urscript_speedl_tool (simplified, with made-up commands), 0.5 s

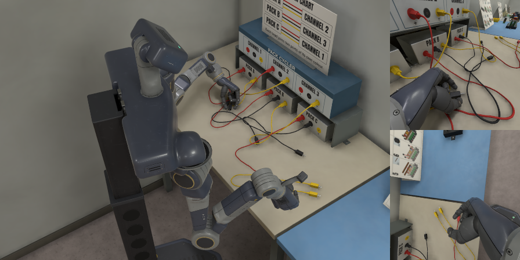R 249 1235 999, 29 44 85, 34 78 -52, 13, tips 16 27 124, 15 67 125, 7 43 74, -10 40 66, -22 39 59. L 73 1401 1622, -6 81 -59, -100 0 9, 13, tips 15 -27 124, 15 -66 125, 6 -44 74, -10 -40 66, -21 -39 60. Base. Camera 2266, -4 69 72, 100 6 0

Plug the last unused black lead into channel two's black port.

right: speedl(in_tool([0.000, 0.000, 0.000, 0.00, 0.00, 0.00]), a=5)
right: rq_move(220)
right: set_thumb([0.000, 0.000, 0.000])
right: set_index([0.000, 0.000, 0.000])
right: set_middle([0.000, 0.000, 0.000])
right: set_ring([0.000, 0.000, 0.000])
right: set_little([0.000, 0.000, 0.000])
left: speedl(in_tool([-0.003, 0.000, -0.002, 0.00, 0.00, 0.00]), a=5)
left: rq_move(250)
left: set_thumb([0.007, -0.015, 0.000])
left: set_index([0.002, 0.021, 0.000])
left: set_middle([0.000, 0.000, 0.000])
left: set_ring([0.000, 0.000, 0.000])
left: set_little([0.000, 0.000, 0.000])
set_base([0.000, 0.000, 0.000])
